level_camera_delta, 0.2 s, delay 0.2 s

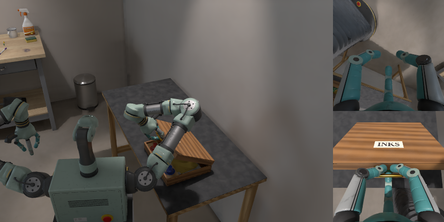R -9 1003 1237, 55 80 25, 0 30 -95, 11, tips 0 -13 146, 11 6 146, -12 7 147. L -641 998 1106, 0 100 0, -100 0 0, 42, tips 0 29 147, 25 -15 147, -25 -14 147. Base. Camera 1217, 1 56 83, 100 -3 0

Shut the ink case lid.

R464578484504500492498t500500500i500500500m503498499 L500500500t500500500i500500500m501500500 B500500500
